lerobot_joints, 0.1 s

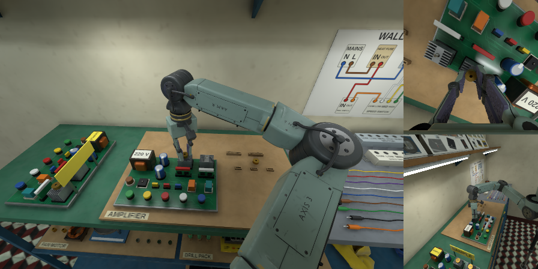R joints 44 103 -75 110 -73 100 -142, 661 96 92, 0 -1 -100, -50 86 -1, 22. Torso joints 582. Base. Head 4 38. Camera 242 6 504, 79 5 -62, 7 -100 0
{"j1.pos": 44.3, "j2.pos": 103.1, "j3.pos": -75.1, "j4.pos": 109.6, "j5.pos": -72.6, "j6.pos": 99.5, "j7.pos": -141.9, "grip.pos": 18, "t1.pos": 581.7, "forward.pos": 0.0, "left.pos": 0.0, "turn_left.pos": 0.0, "pan.pos": 3.9, "tilt.pos": 38.0}

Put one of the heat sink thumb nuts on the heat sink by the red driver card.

{"j1.pos": 44.5, "j2.pos": 102.8, "j3.pos": -75.2, "j4.pos": 109.8, "j5.pos": -72.7, "j6.pos": 99.1, "j7.pos": -141.5, "grip.pos": 10, "t1.pos": 581.7, "forward.pos": 0.1, "left.pos": 0.0, "turn_left.pos": 0.0, "pan.pos": 3.9, "tilt.pos": 38.0}
